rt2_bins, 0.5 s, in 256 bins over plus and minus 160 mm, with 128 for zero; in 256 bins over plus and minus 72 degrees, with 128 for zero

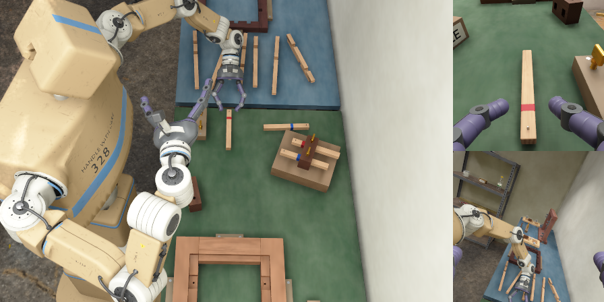R 294 2 626, -25 96 -10, 90 27 34, 126, tips 0 -74 146, 0 74 147. L 343 409 50, 17 -85 -49, -98 -19 1, 39, tips 0 28 146, 0 -27 147. Base. Camera 513 -636 1495, -8 51 -85, 98 21 3

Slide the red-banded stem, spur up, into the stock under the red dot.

0 128 128 128 128 128 128 0 128 128 128 128 128 128 128 128 126 128 128 127 175 128 128 128 128 128 128 128 128 128
